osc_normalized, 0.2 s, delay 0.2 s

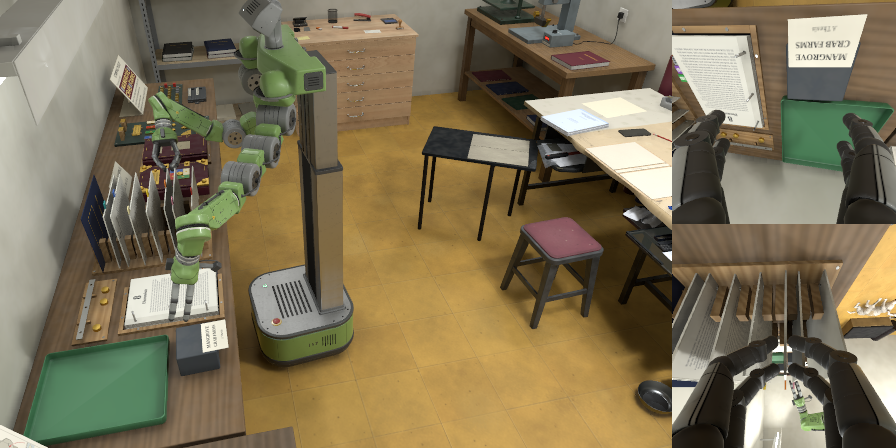R 467 -28 203, 7 70 -71, -100 10 0, 10, tips 18 -13 146, 18 13 147, -18 12 146, -18 -13 147. L 484 700 200, 28 -19 -94, 13 98 -16, 126, tips 18 74 147, 18 -74 147, -18 -74 147, -18 74 147. Base. Camera 401 1860 1208, -24 -77 -58, -95 31 -1

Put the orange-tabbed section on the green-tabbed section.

[-0.002, 0.041, -0.004, 0.000, 0.000, 0.000, 0.84, 0.000, 0.000, 0.000, 0.000, 0.000, 0.000, 0.000, 0.000, 0.000, 0.000, 0.000, 0.000, 0.000, 0.000, 0.000, 0.000, 0.000, 0.000, -1.00, 0.000, 0.000, 0.000, 0.000, 0.000, 0.000, 0.000, 0.000, 0.000, 0.000, 0.000, 0.000, 0.000, 0.000, 0.000]
